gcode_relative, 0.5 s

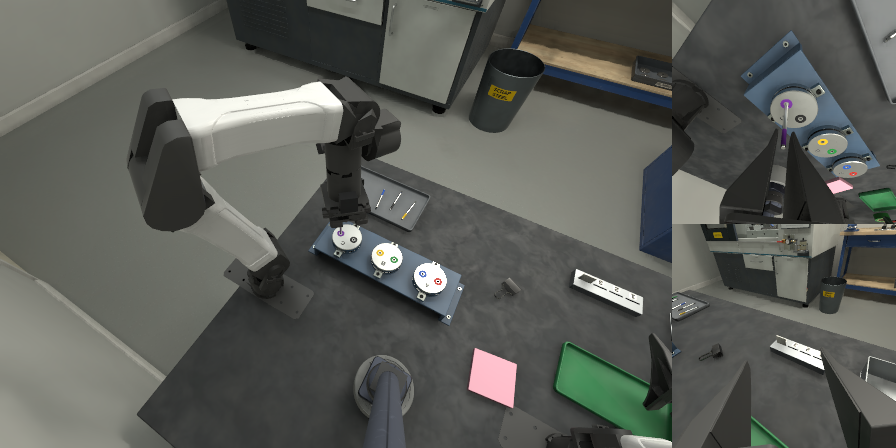R 283 -368 128, 80 53 -27, 58 -80 14, 75. L 221 211 117, -21 -16 -96, 64 -77 -1, 14. Camera -99 36 633, 48 28 -83, 51 -86 0

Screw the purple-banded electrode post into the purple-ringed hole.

T2 G91 G1 X0.3 Y0.2 Z0.2 A0.2 B-0.6 C41.0 S13.9
